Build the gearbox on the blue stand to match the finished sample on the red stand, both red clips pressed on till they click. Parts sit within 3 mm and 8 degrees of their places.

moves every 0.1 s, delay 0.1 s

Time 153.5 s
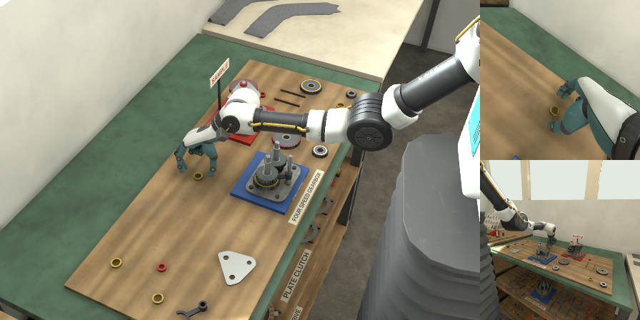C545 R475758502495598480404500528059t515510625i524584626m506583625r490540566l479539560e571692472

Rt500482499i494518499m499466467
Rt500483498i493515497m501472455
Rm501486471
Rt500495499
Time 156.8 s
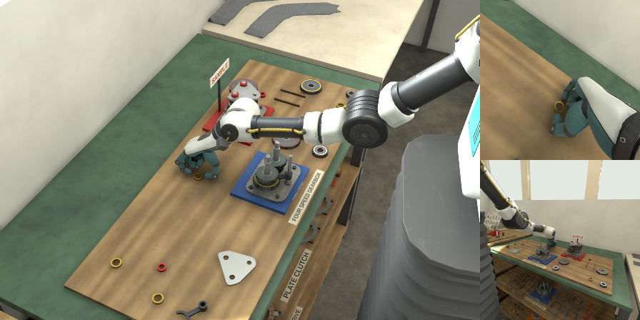C545 R475766502495598480404501529022t517521607i517572607m506544575r490540567l478539560e568690472

R500502499
hold
Rt499500500
hold
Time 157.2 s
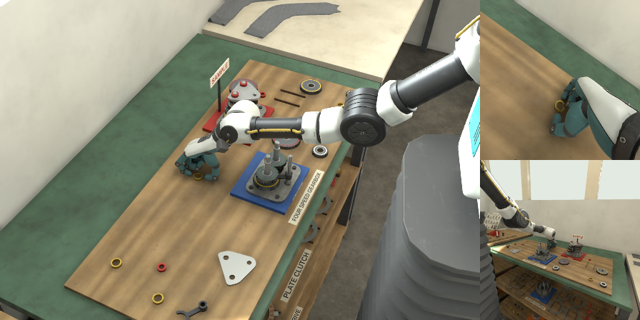C545 R475766502494598480404500529022t517521606i517572607m506544575r490540567l478539560e567689472

hold
Rt501510500i501491501
R501499498t501512500i501489501
Ri501490500
Rt500504500i500499499
Rt499497499i500497498m500500499r500500499l500500499
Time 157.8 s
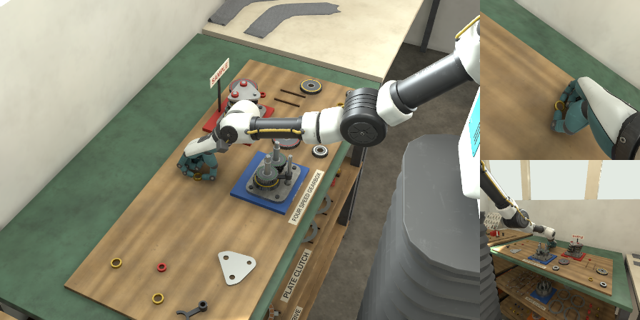C545 R475766502494598480404500529011t518528607i518564609m506544575r490540567l478539560e567689472

Rt499500497i501494496m500500497r500500497l501500497
Rt500503497i502491496
Ri501493497m500500497r500500497l501501497
Rt501507498i501491497m500500497r500500497l501500497
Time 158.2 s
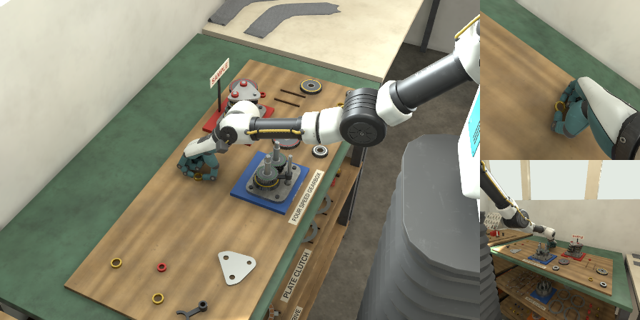C545 R475767501495598480404501529011t517527606i518563607m506544572r490540564l479539557e567689472

Rm500500497r500500497l500500498
Rm500500497r500500497l500500498
Ri502490496m500500497r500500497l500500498
hold
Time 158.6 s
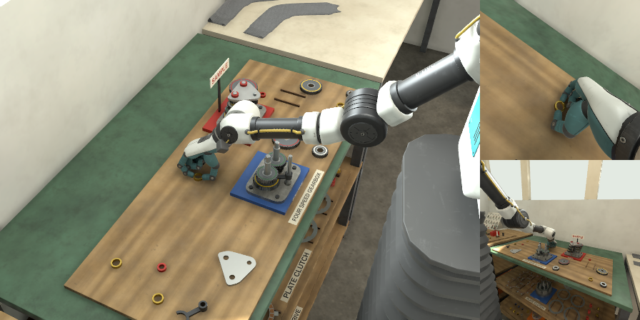C545 R475766501494598480404500529011t518528606i518564608m506544568r490540560l479540554e567689472

Rm500500497r500501497l500501498
hold
Rm500500497
Rm500501498r499501499l500501499
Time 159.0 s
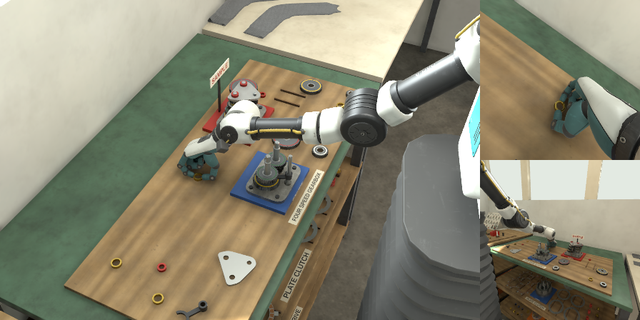C545 R475766501494598480404500529011t518528606i518563608m506544564r490541557l479541552e567689472

hold
hold
R501496498r500502499
R501492498
R500484499
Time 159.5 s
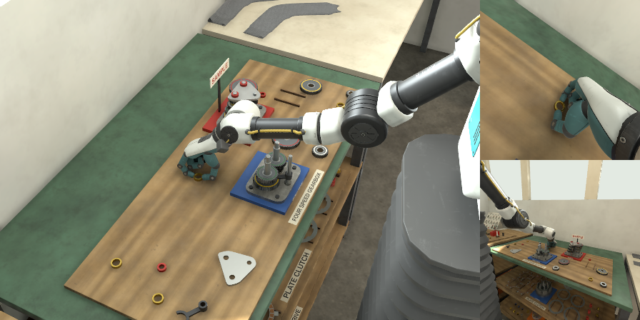C545 R475766501495598480404501529011t518528607i518563608m506545563r490543556l478541551e568690471

R501476499
R507467500
R515461500
R528461501500499500500
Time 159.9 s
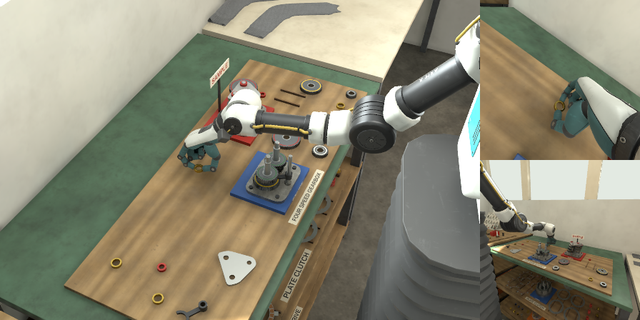C545 R478754501494598480404500529011t518528607i518563608m506545563r490543556l478541551e576695471

R540464501500498500500
R549467501500497500500
R554465501500496500500
R558467501499496500500
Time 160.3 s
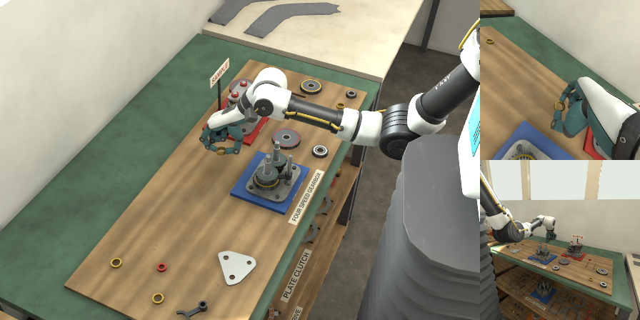C545 R496740502494598481403499526011t518528607i518563608m506545563r490543556l478541551e596702475

R561470502499496500500
R556482501
R547496500499497499500
R535505499
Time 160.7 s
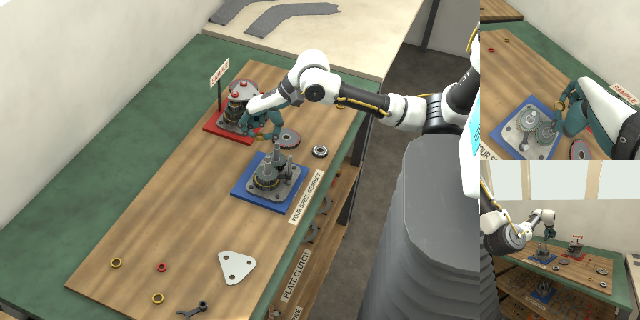C545 R519733503495598480402499522011t518528607i518563608m506545563r490543556l478541551e621700487

R522505499499498500500
R511503499
hold
R500500499500500499500
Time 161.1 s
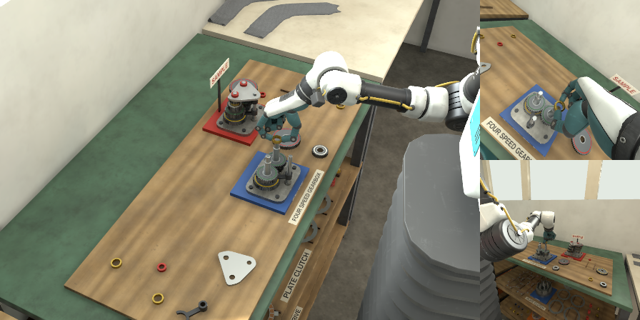C545 R525734502495598480402499520011t518528607i518563608m506545563r490543556l478541551e629698491

hold
hold
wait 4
R499499500
R499500500
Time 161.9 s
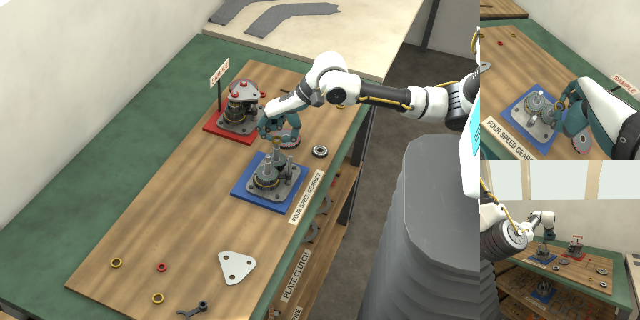C545 R525735503496598480402500520011t518528607i518563608m506545563r490543556l478541551e629698491

hold
hold
hold
R499504499
R499509499
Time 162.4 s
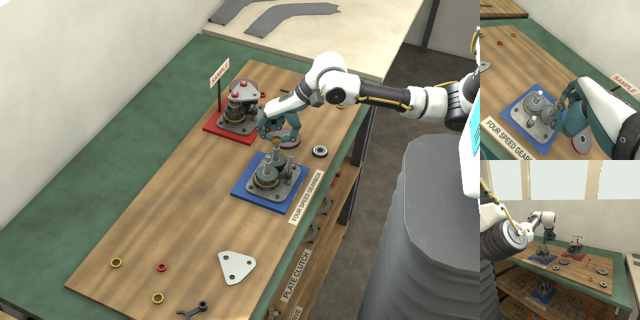C545 R525735503496598480402500520011t518528607i518563608m506545563r490543556l478541551e628698491

R500510499
R500508500
R500508500
R500508499
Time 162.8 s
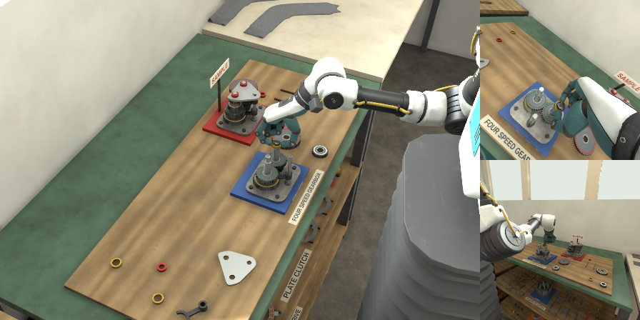C545 R525740503496598479402500520011t518528607i518563608m506545563r490543556l478541551e628699489

R499508499
R499510499
R499517499
R499521499
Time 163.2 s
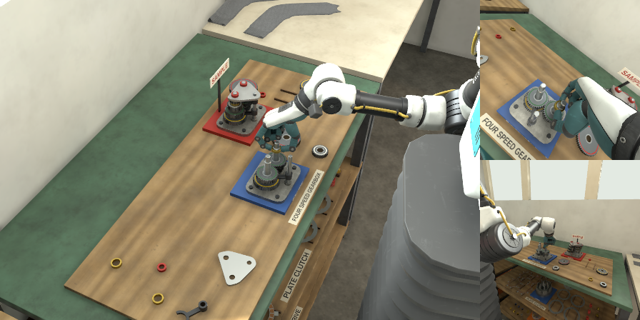C545 R525745503496598480402500520011t518528607i518563608m506545563r490543556l478541551e628700486

R499518499
R499510499
R499503499
hold
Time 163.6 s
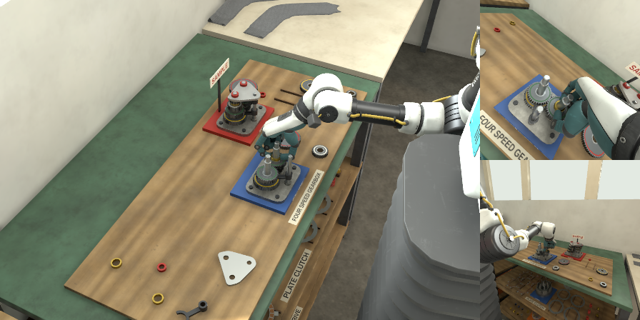C545 R525750503496598480402500520011t518528607i518563608m506545563r490543556l478541551e627701484

hold
Rt500503499i501495498
Rt500500499i500499500
Rt500498500i500502500
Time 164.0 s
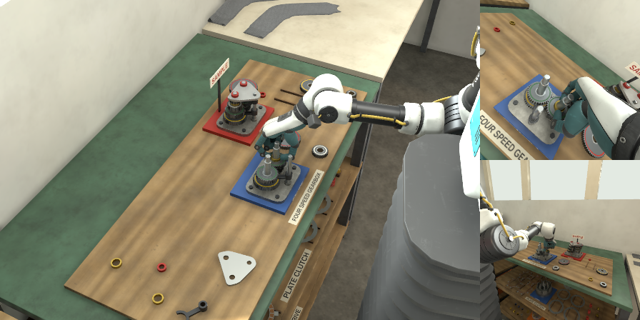C545 R525750503495598480402500520012t518528607i518563609m506545563r490543556l478541551e627701484

Rt499495501i499504500
Rt499493501i499508499m500499503r500499502l500499501
Rt498493500m500499507r500500504l500499504
Rt498495499i499503499m500498507r500499504l500499503
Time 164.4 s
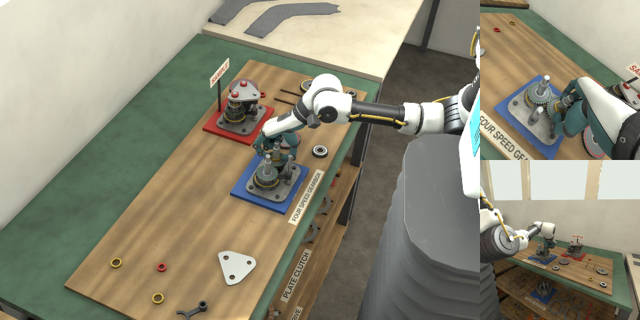C545 R525750503496598480402500520021t517521607i517571608m506544566r490543558l478541553e627701484

Rm500500506r500497504l501499505
R500495499t499499499m500500505r500497504l501499504
R500487499t500501500r500499505l501499504
R500474499t501504500l500500502
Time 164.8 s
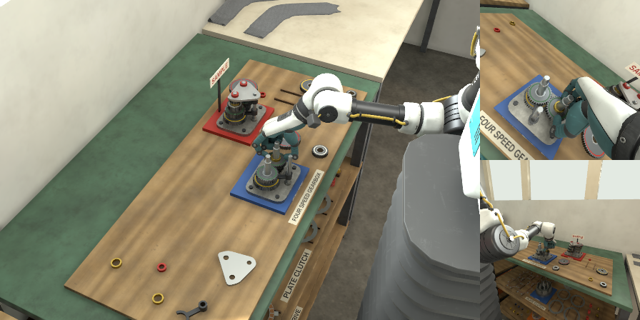C545 R525748503496598480402500520023t516519606i517571608m506543573r490540564l479539558e627701484

R500462499r500500502
R498460509500503500500r500500501l500500501
R495468527500510500500
R492484544500517500500
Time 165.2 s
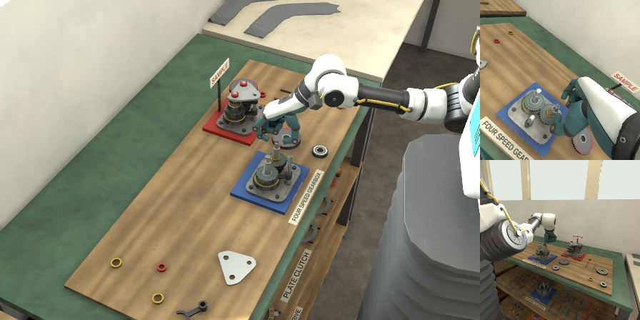C545 R524734508494598480403500526020t517523606i517571608m506543574r490540566l478539560e628696494

R489501554500521500500
R490512552500521499500
R492514542501518500500
R495511528501512500500
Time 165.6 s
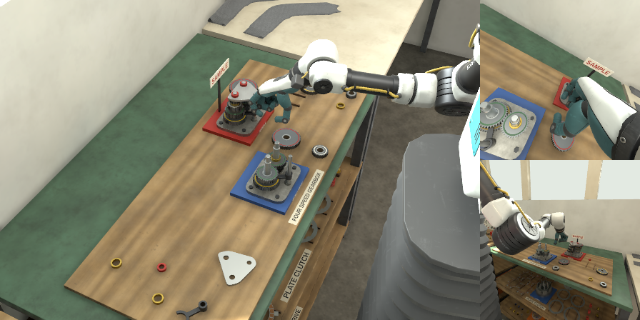C545 R520737528489598482414500552020t517523606i517571607m506543574r490540566l478539560e623694499

R498505512
hold
hold
hold
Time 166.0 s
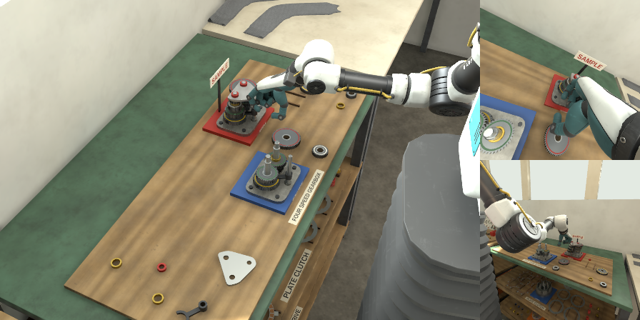C545 R520739532489598483417500555020t517523606i517571607m506543574r490540566l478539560e622694499

hold
R500499498
hold
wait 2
B500500502
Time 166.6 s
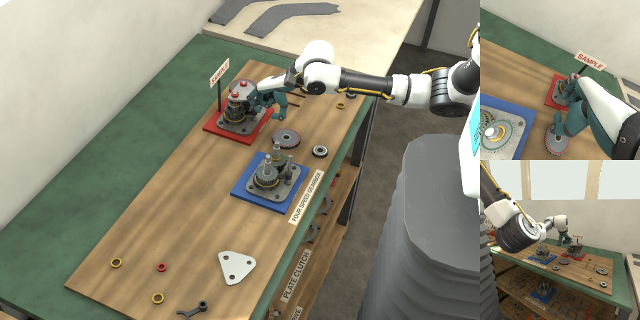C545 R520739531489598483417500555020t517523606i517571607m506543574r490540566l478539560e622694499

B500500509
B500500520
B500500532
B500500543
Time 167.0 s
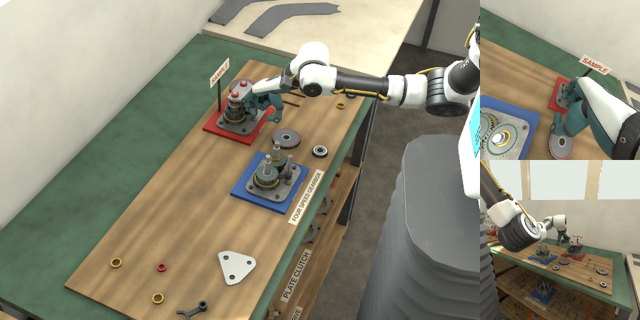C545 R514739527489598482414500551020t517523606i517571607m506543574r490540566l478539560e617694499

B500500552
B500500561
B500500568
B500500575
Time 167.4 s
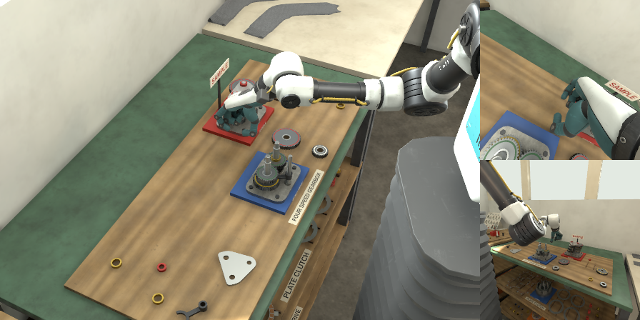C545 R495739508493598481406500535020t517523606i517571607m506543574r490540566l478539560e601694499

B500500578
B500500582
B500500582
B500500582
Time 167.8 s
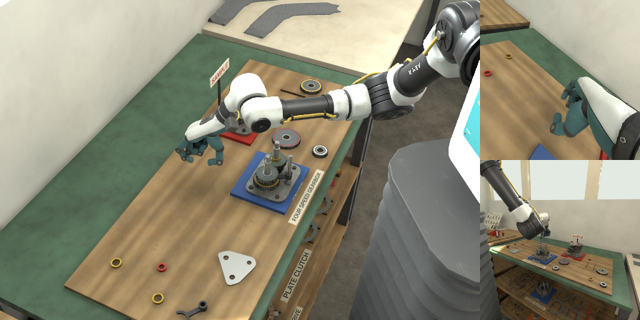C545 R474739479497598480401500513020t517523606i517571607m506543574r490540566l478539560e580694494

B500500581
B500500577
B500500572
B500500566
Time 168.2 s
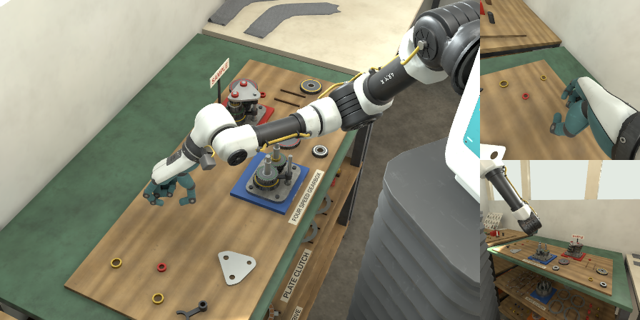C545 R462739447502598480400500490020t517523606i517571607m506543574r490540566l478539560e562694486

B500500558
B500500549
B500500539
B500500528
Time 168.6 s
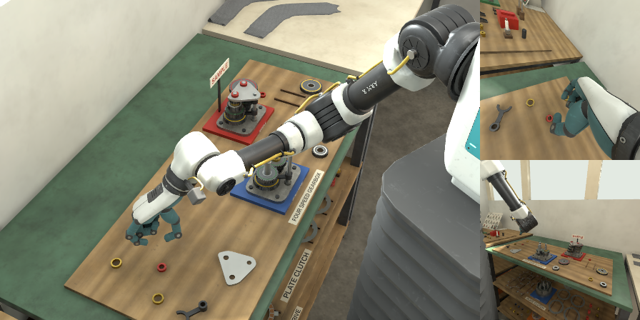C545 R458739425505598480403500476020t517523606i517571607m506543574r490540566l478539560e551694478

B500500517
hold
hold
hold
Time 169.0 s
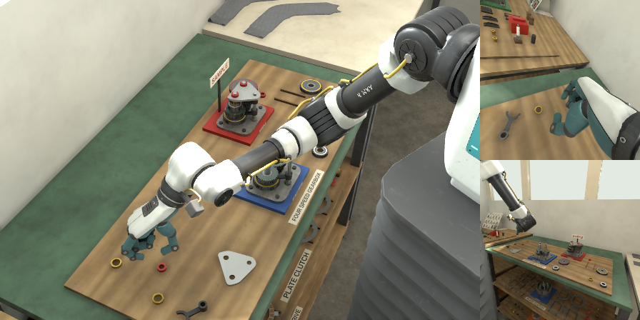C545 R457739420506598480404500473020t517523606i517571607m506543574r490540566l478539560e549694476

hold
hold
R495502502500502500500
R489506506500505500500
R480511511500510500500
